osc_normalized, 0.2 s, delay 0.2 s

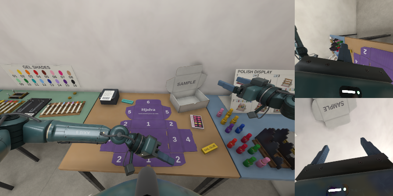R 543 -364 1163, 93 34 -16, -33 94 4, 100. L 286 -84 987, -25 -87 -43, 30 35 -89, 0. Base. Head 0 40. Camera 114 0 1430, 77 0 -64, 0 -100 0

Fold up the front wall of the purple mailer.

[0.013, 0.130, -0.073, -0.138, -0.021, 0.139, -0.82, -0.076, 0.045, -0.096, 0.084, -0.126, -0.179, 1.00, 0.000, 0.000, 0.000, 0.000, 0.000]
